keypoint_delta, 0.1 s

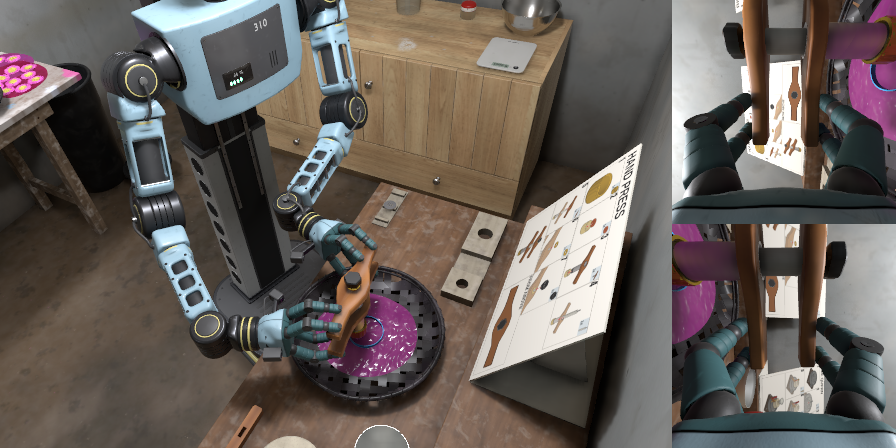R -65 792 497, 100 0 -2, 0 -100 1, 66, tips 19 -42 131, 19 40 132, -19 40 132, -19 -42 132. L -7 793 647, 71 0 -70, 0 100 0, 65, tips 19 42 131, 19 -40 132, -19 -40 131, -19 42 132. Base. Camera 1745, -6 72 69, 100 8 0

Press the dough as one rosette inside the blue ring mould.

R505500496500486499500515499t499509499i500489499m500490499r500513499 L505500496501487500501514500t500497500i500503500m500504500r500496500 B500500500
